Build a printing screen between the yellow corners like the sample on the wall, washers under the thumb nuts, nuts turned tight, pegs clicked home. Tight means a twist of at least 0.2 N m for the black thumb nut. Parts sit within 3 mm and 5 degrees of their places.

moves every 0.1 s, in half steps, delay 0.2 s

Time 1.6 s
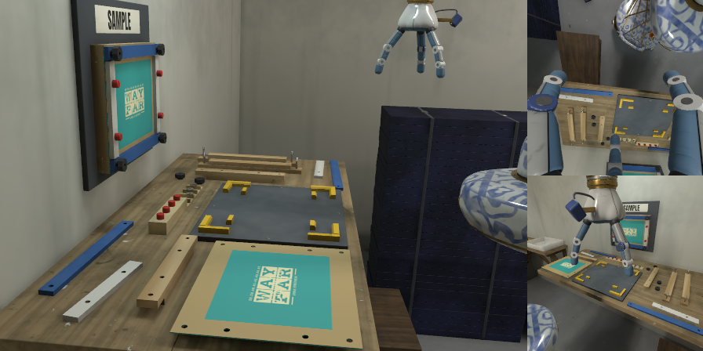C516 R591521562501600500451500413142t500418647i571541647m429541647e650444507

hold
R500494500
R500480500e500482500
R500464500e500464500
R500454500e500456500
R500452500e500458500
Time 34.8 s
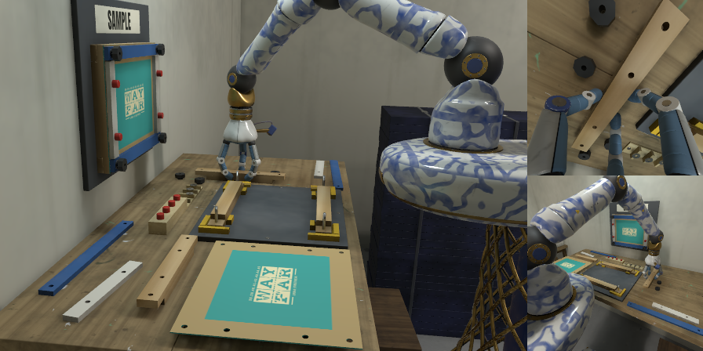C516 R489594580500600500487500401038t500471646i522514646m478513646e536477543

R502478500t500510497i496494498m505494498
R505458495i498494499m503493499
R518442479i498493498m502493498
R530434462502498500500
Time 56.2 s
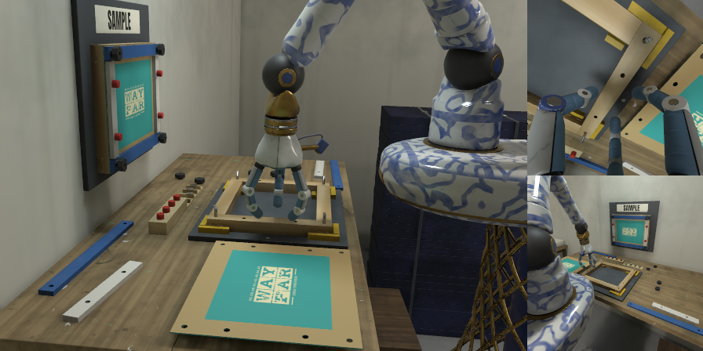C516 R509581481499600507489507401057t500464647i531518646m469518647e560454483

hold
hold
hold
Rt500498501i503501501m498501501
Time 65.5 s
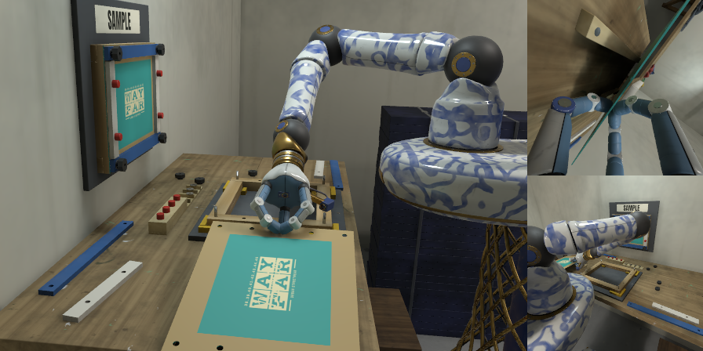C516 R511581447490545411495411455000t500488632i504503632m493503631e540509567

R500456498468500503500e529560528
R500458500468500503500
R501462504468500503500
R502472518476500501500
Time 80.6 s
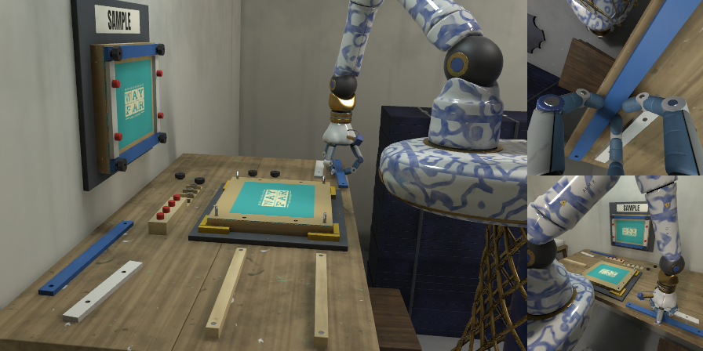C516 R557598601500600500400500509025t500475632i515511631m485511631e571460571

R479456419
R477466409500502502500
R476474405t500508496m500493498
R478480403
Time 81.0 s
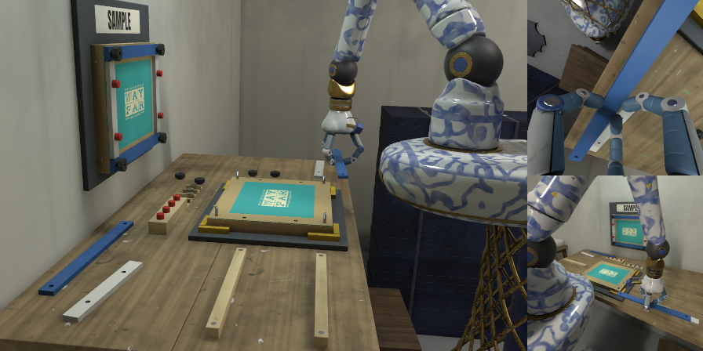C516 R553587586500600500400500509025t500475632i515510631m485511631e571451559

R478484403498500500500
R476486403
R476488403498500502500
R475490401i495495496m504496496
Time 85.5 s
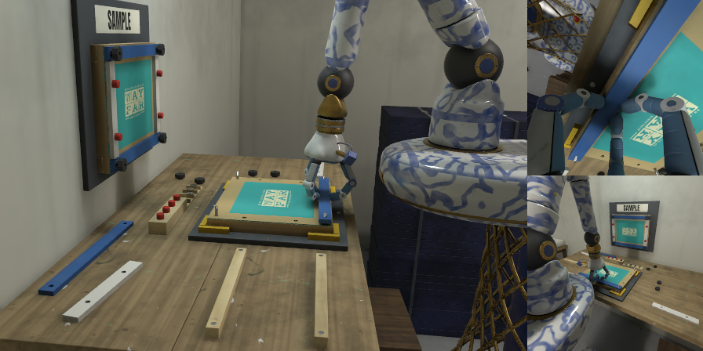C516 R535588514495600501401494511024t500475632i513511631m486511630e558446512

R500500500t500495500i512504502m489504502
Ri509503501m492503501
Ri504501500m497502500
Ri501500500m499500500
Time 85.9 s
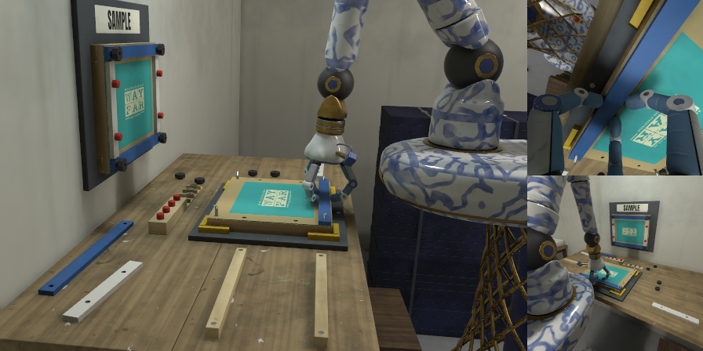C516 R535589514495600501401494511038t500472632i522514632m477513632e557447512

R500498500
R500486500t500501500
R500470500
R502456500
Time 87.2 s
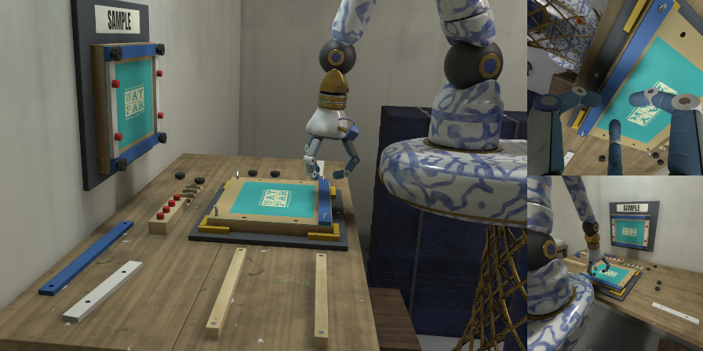C516 R535576514494600501401494511043t500471632i526515632m474514632e571439509

B525525500
B533533500
B537537501
B536536501
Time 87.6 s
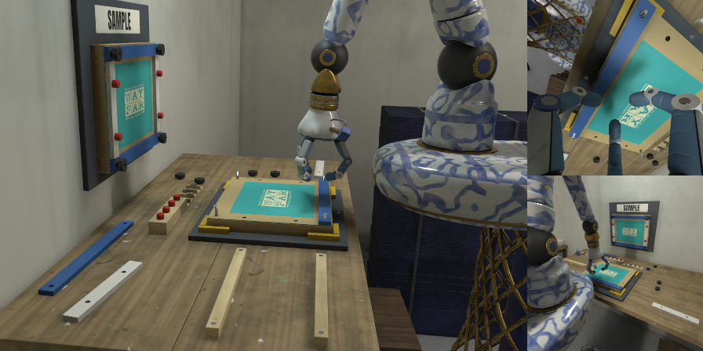C516 R528576509494600501401494511043t500471632i526515632m474514632e564439504

B533532500
B526526500
B517517500
hold
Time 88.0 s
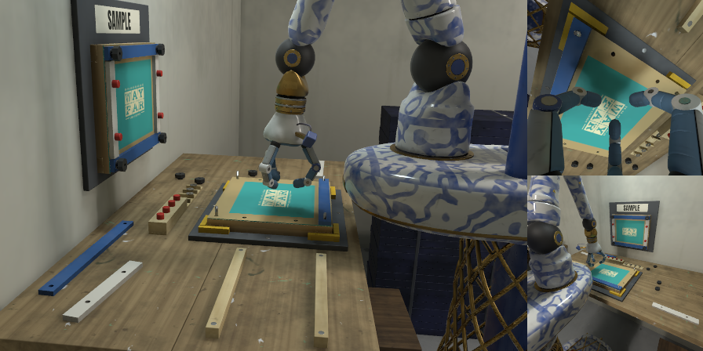C516 R511576496495600501401494511043t500471632i526515632m474514632e547439491

hold
hold
hold
hold
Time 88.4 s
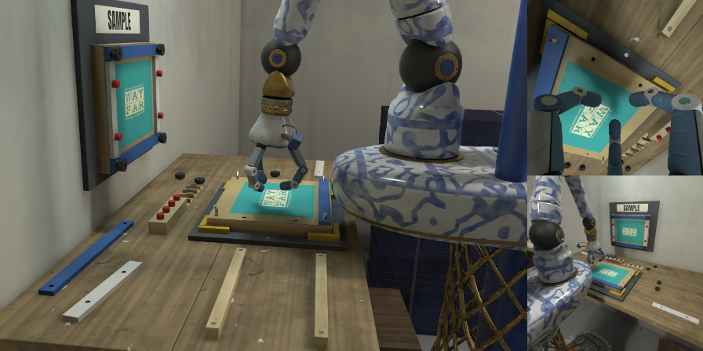C516 R506576492495600501401495511043t500471632i526515632m474514632e542439487

hold
R498500498t500499500m500501500
R482500492t500495503i505503504m495503504
R462502484t500491508i510506511m490506511
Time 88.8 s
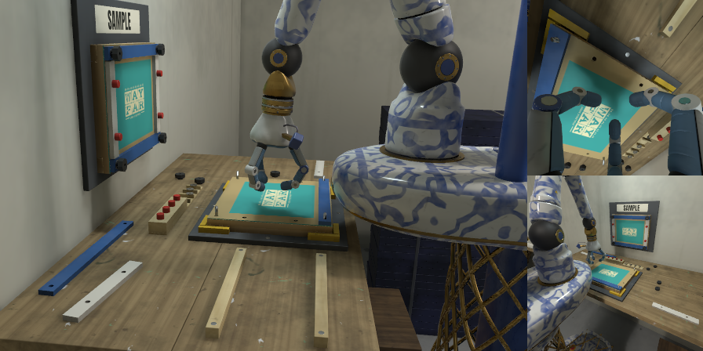C516 R506576492494600501401494511043t500471632i526515632m474514632e542439487

R438502473500502500500t500486513i511507512m489506512
R420502465t500489510i510506509m490506509
R413504460m494503505
R411506459m497502502
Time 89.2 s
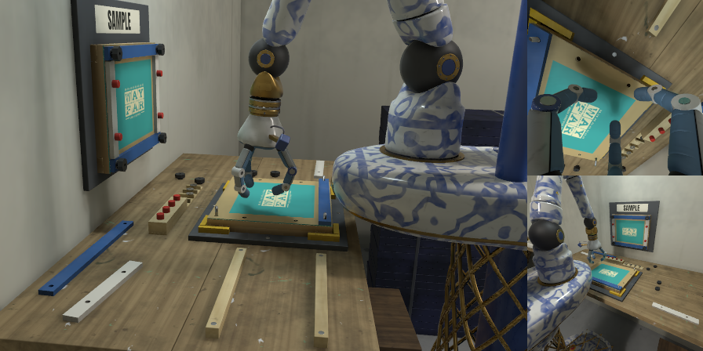C516 R498576489495600501401495512064t500461641i535520642m465520642e538441484

R409506459500502502500t500499500
R407506460t500498500
R409506459498502502500
R409508461
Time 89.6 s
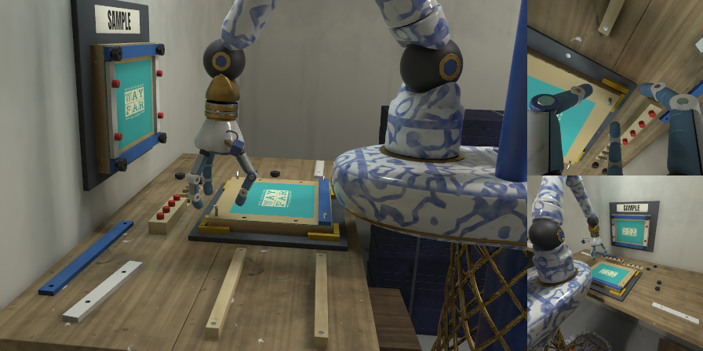C516 R478578480495600502401495513077t500455646i541523646m459523646e529449477

R409508461498502500500
R409510459
R409512459500502502500
R411514461
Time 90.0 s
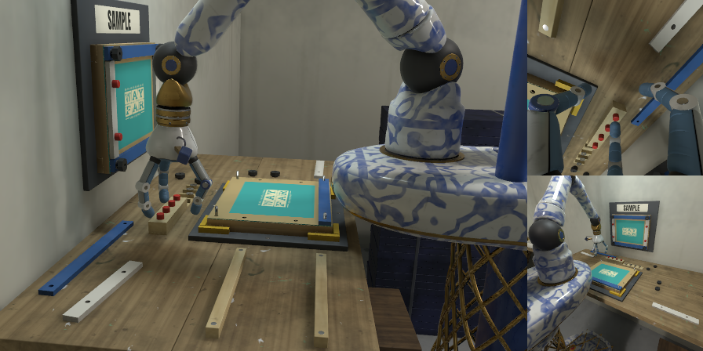C516 R458580471496600501401495514078t500454646i541523646m459523646e519459472

R413516462
R423520466498502502500
R443524476
R464522486
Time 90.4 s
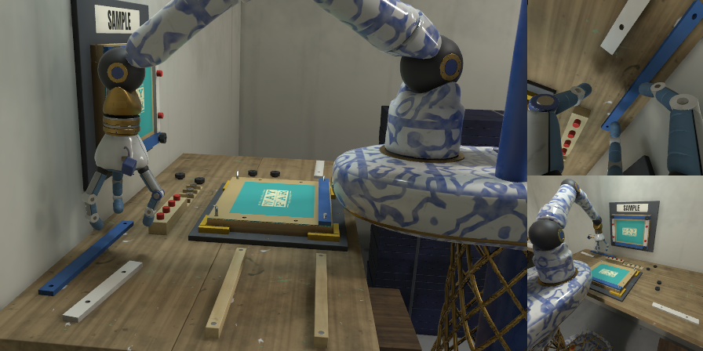C516 R438583463496600502401495515078t500454646i541523646m459523646e509475468

R482512494
hold
R500500500
hold
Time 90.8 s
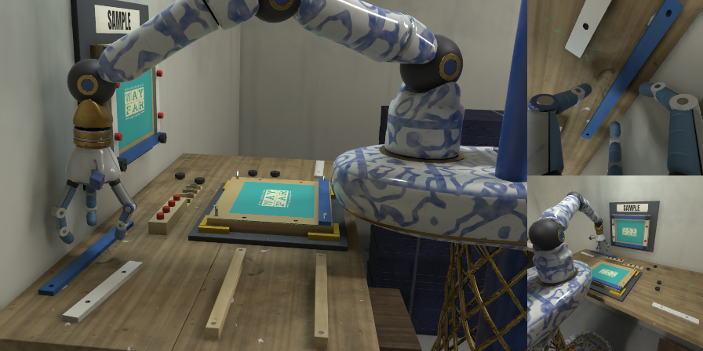C516 R430587459495600502401495516078t500454646i541523646m459524646e504486467

hold
hold
hold
R500518500
R500534500
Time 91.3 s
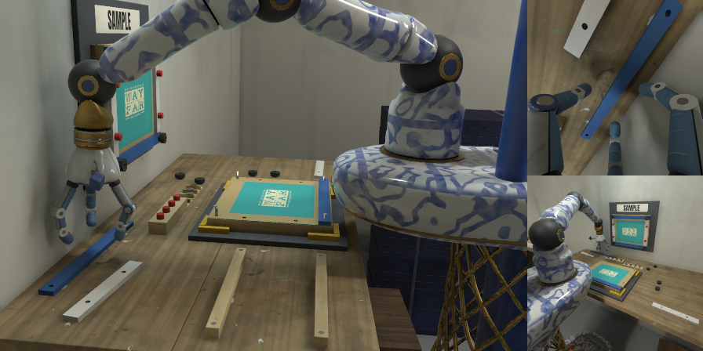C516 R429587459495600502401495516078t500454646i541523646m459524646e504486467

R498534500
R502526502
R510514500
R520506497
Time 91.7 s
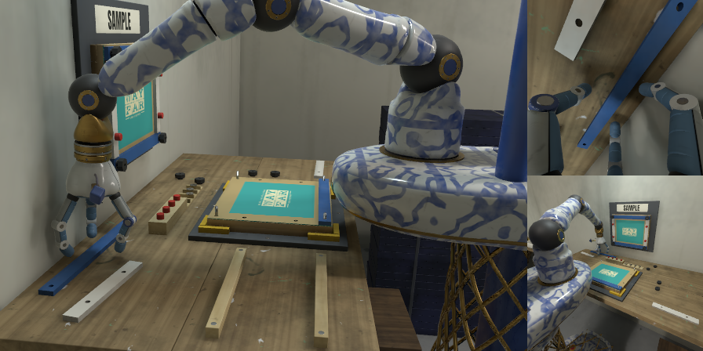C516 R429593459495600502401495516078t500454646i541523646m459524646e503490467

R524500497
R524498497
R524500497
R520498497
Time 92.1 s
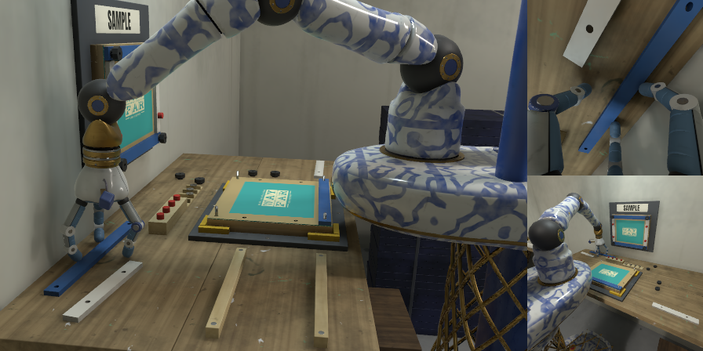C516 R434595459495600502401494516078t500454646i541523646m459524646e504487466

hold
R498494500
R496488501
R498484500
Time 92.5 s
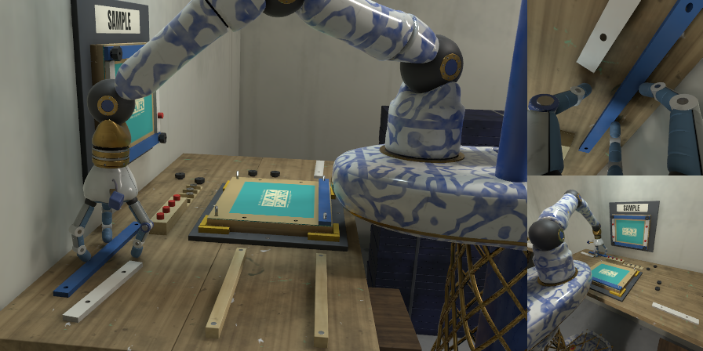C516 R437594458495600502401494516078t500454646i541523646m459524646e506484466

hold
hold
hold
R494488501500500498500t500505497i495497498m505497497
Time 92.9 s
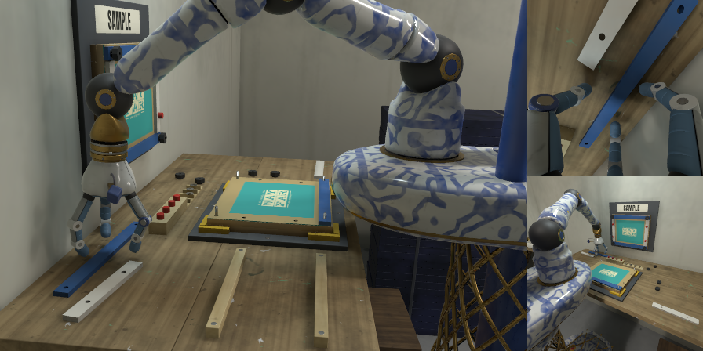C516 R436592458495600502401494516078t500454646i541523646m459524646e506483466

R488480503499500494500t500510492i490495491m510494491
R482496504499500494500t500512488i488493488m511494488
R482514504501500494500t500512489i490494489m510494489
R490514500t500511496i492496498m508495498
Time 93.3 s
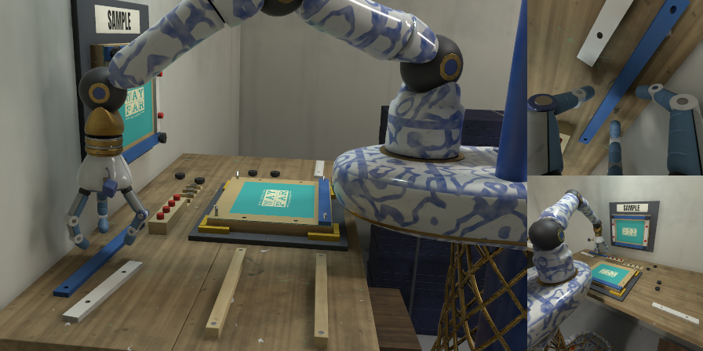C516 R434590458497600501401497516061t500461641i533519641m467519641e505484467

R498504498500500498500t500496504i500500498m500500498
Rt500495502i499500499m501500499
Rt500497498i500500498
Rt500504495
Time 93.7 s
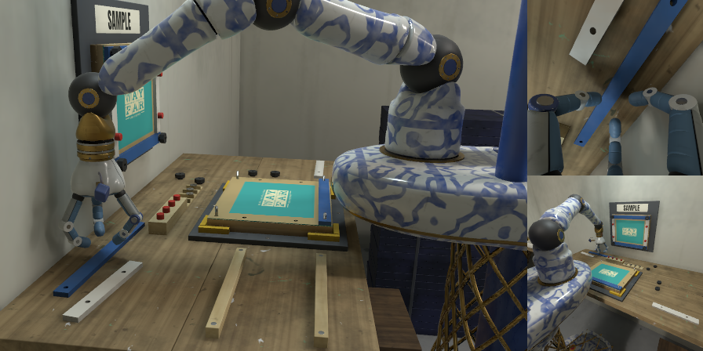C516 R433592459500600501401500516045t500468637i526515634m474515634e503489468

Rt500508496i490494495m510494495
Rt500502499i500500499m500499500
Rt500502499i496498498m504497498
Rt500499500i505502502m495503502
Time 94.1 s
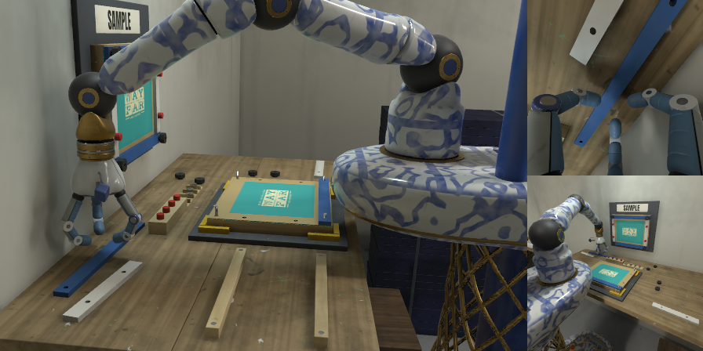C516 R433592459500600501401500516036t500472632i521513631m479513631e503489468

hold
R500502502
R500518500
R500532500
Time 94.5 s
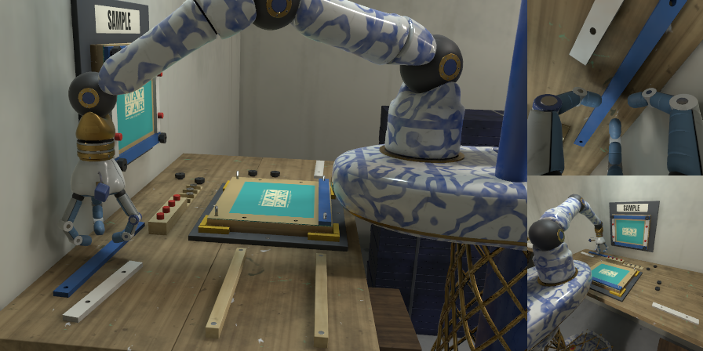C516 R433592459500600501401500516041t500471632i525514632m475514633e503489468

R498534500
R500528502
R500516502
R500504500
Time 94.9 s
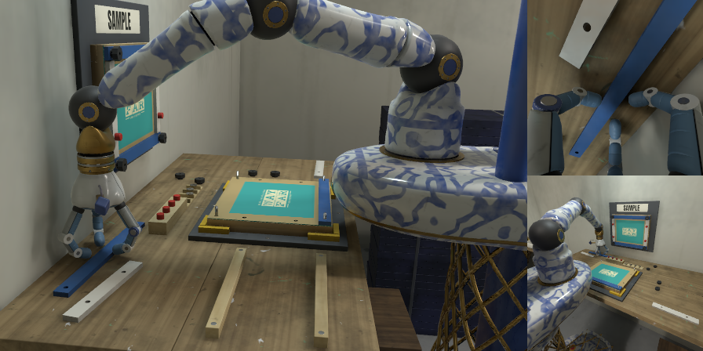C516 R433598459500600501401500516043t500471632i525514632m475515633e502493468

Ri500501500
hold
Rt500504500i498500500m502499500
Rt500506500i496498500m504498500
hold
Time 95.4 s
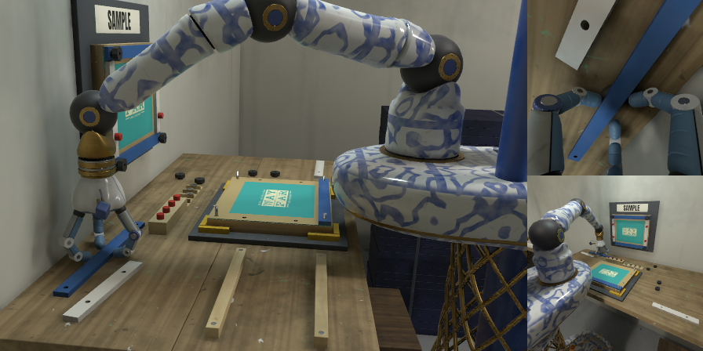C516 R433599459500600501401500516043t500471632i525514632m475515632e502494468

Rt500503500i496498500m504498500
Rt500498500i496498500m501499500
Ri496497500m499500500
Ri496497500
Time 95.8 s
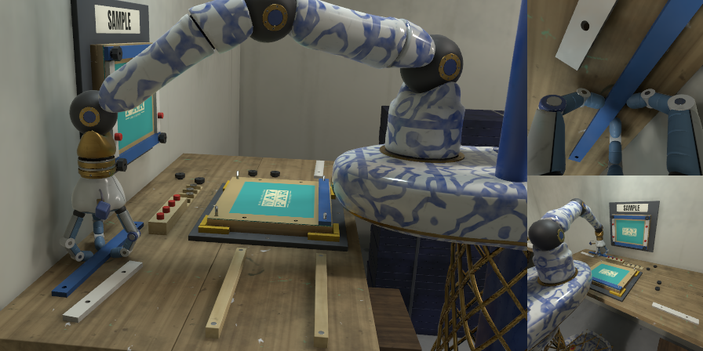C516 R433599459500600501401500516034t500476632i522513632m478513632e502494468

Ri496497500
Ri496497500
Rt500502499i499499499m502499499
Rt500505498i497497497m506497497
Rt500508497i494495495m509495495
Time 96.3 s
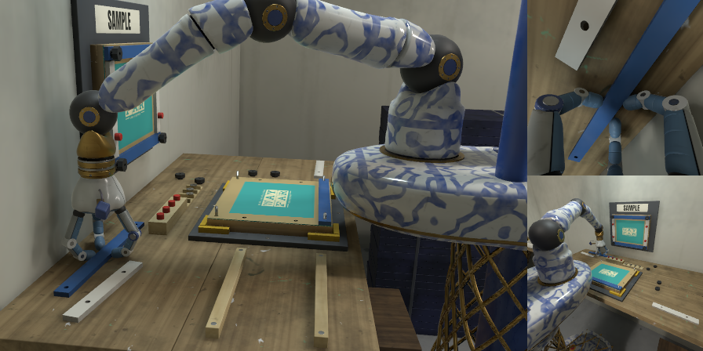C516 R433599459500600501401500516033t500473632i517511633m477513632e502494468

Ri493495495
R500500500t500507498i493494496m505496498
Rt500508497m503496499
Rt500507497i496493497m502496499
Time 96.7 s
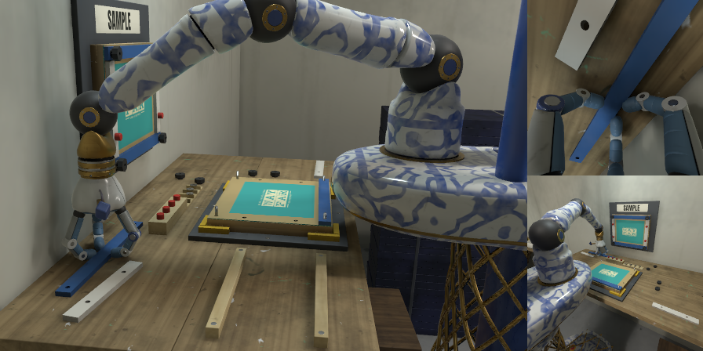C516 R433600459500600501401500516027t500475632i515511631m483512630e502494468

Rm501495499
hold
hold
Ri497492497
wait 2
R504480501
R511456504
R530436514t500508496i498492497m500495499e528428496
R553428525500500500500
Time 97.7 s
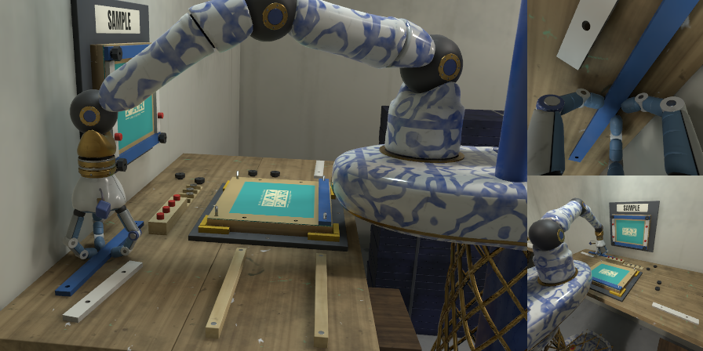C516 R433598459500600501401500516025t500475632i513511631m484511630e502492468

R571432533
R580442543500498500500
R583452549i499491497
R584460555
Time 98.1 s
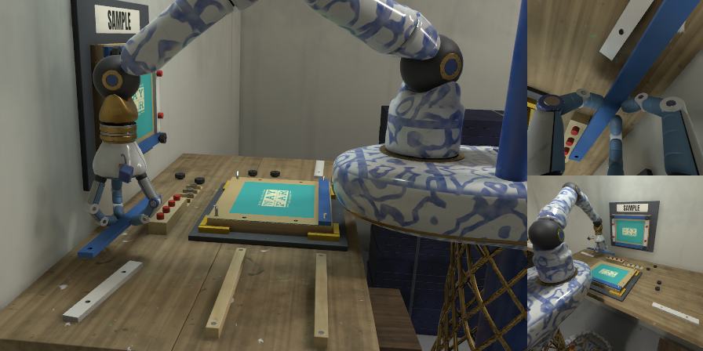C516 R443584463499600501401499516025t500475632i513511631m484511631e510473468

R584468561
R583472565502498500500
R578478570m499495499
R575482577
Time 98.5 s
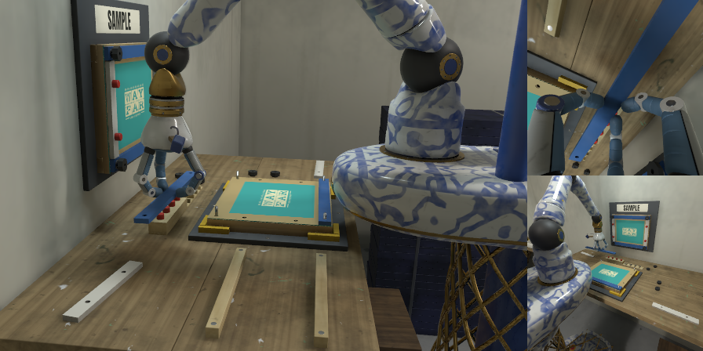C516 R461575475498600500401498515025t500475632i513510632m484511631e522456474

R566490583500498498500
R557494589500496500500
R543502597
R529512600502498500500i500492497m498494500
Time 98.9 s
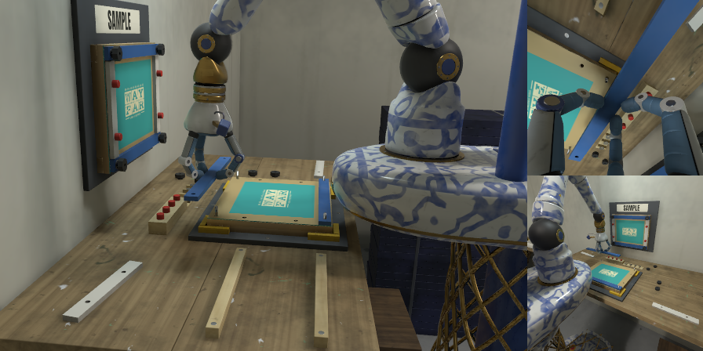C516 R477571491497600500401497514025t500475632i513510632m484511631e531445484

R510526596
R497538585502498502500
R491540558
R493536530500500500500
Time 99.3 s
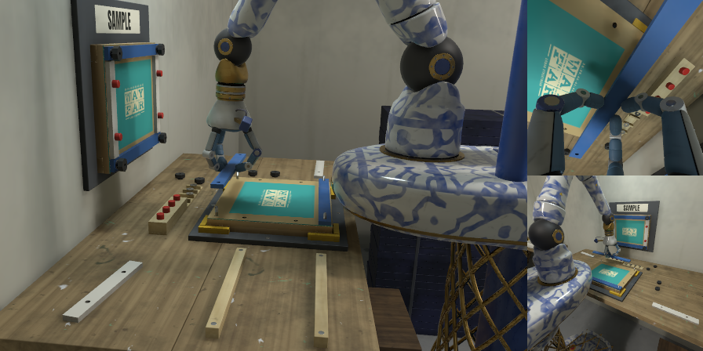C516 R484573510497600500401497512025t500475632i513510632m483511631e531445495

R496522511
hold
hold
hold
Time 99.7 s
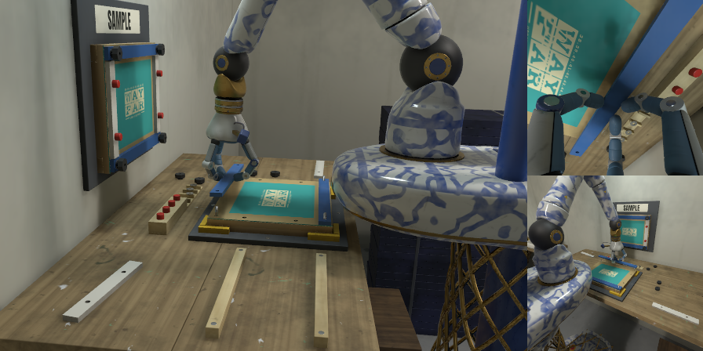C516 R483581520497600500401497511026t500475632i514510632m483510631e525450501

Rt500509495m500494498
hold
hold
hold
hold
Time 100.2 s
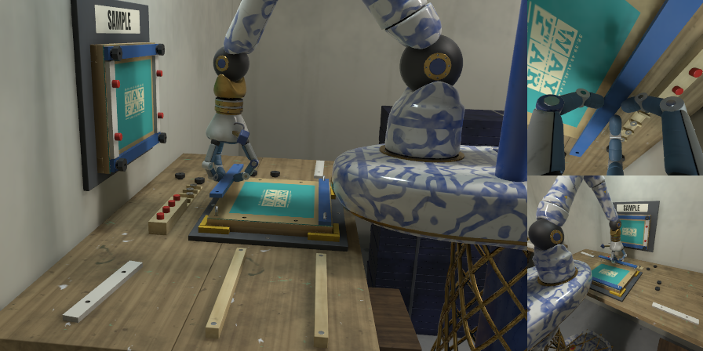C516 R483581520496600501401496511026t500475632i514510632m483510631e525450501

R500504500504500501500
R500510498507500503500
R499512496509500502500
R500512498507502503500
R500512498504500501500
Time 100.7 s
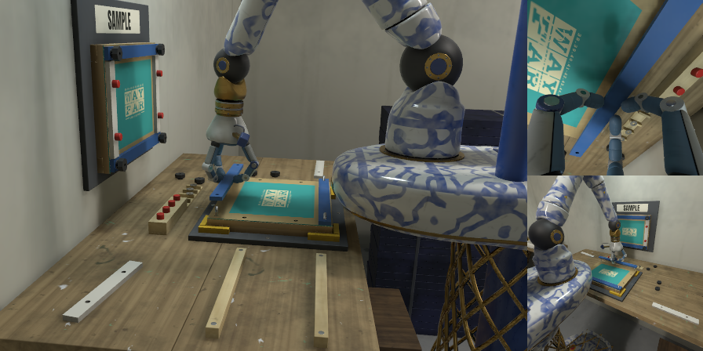C516 R483582520496600503401495511026t500475632i514510632m483510631e524450500

R500512500502500500500
hold
hold
hold
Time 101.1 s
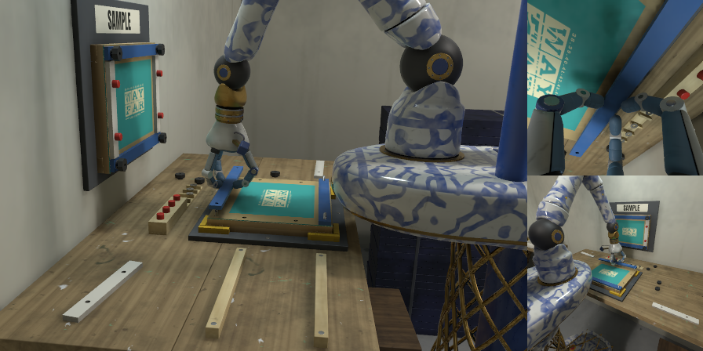C516 R482585520495600507401494511026t500475632i514510632m483510631e522452497

R500500500
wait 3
R500506500
R500514500
R500516500
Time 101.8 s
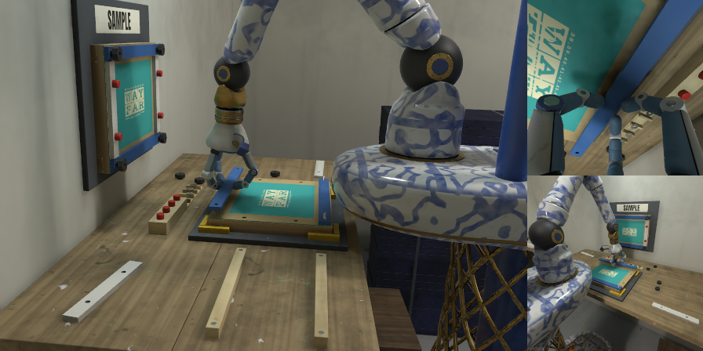C516 R482585520495600507401494511026t500475632i514510632m483510631e522452497

R500514500
hold
R500502500498500500500
hold
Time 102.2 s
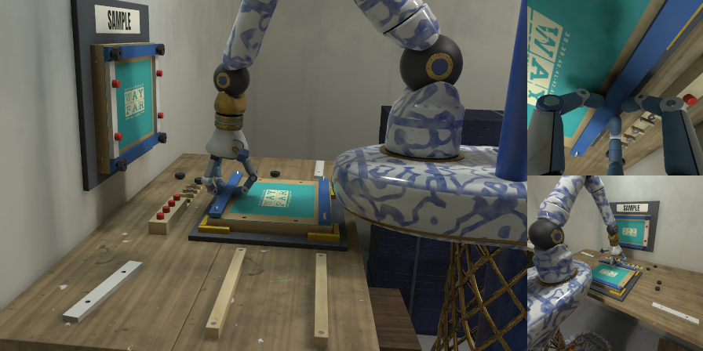C516 R482589520495600507401494511026t500475632i514510632m483510631e520454498

hold
R500502500t500507496i499496499m500497499
R500504500t500502499i500498500m500499500
Rt500499500i501500500m499500500
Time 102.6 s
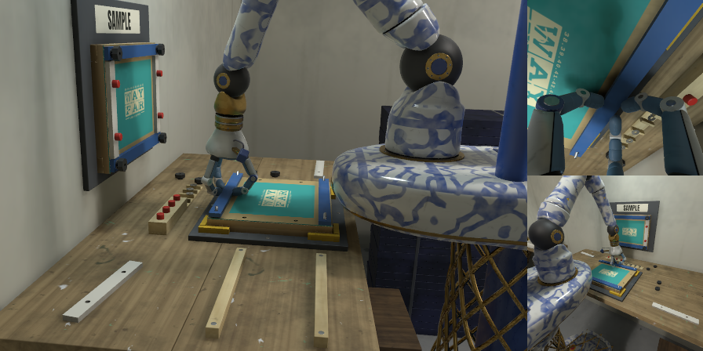C516 R482589520495600506401494511026t500475632i514510632m483510631e520454499

Rt500498500i501500500m499500500
Rt500498500i502501500m498501500
Rt500498500i503501500m497502500
Rt500495500i508504500m494503500
Rt500494501i509504501m494503501
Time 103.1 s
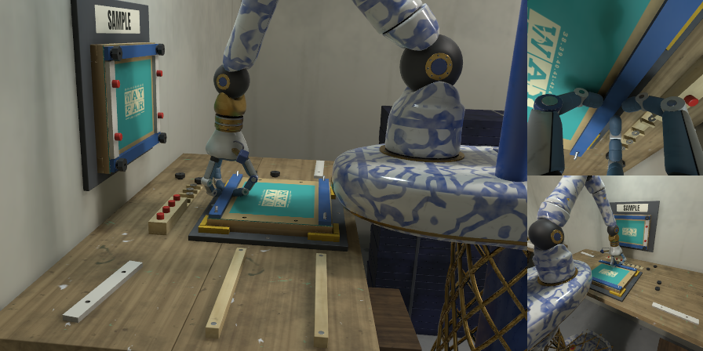C516 R482589520495600506401494511028t500473632i514511632m482511631e520454499

R500498500t500498500i506501500m497501501
R500486500t500503500i503500500
R495472503t500504500i501499500
R473470508500500498500
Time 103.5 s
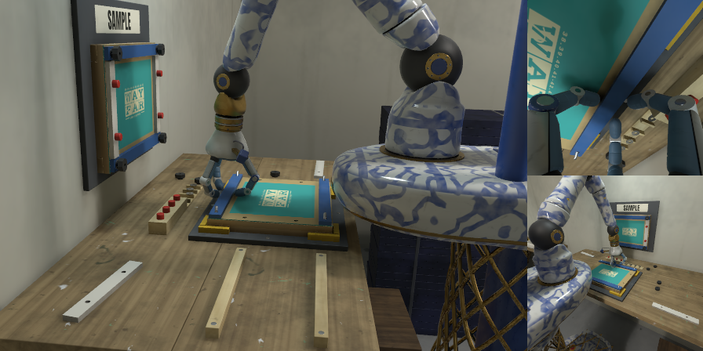C516 R482589520495600506401494511041t500468633i523514632m477514632e520454499

R447476512497500497500t500502500
R422488518495500495500e470532503
R407500523495500495500
R407518523495500497500
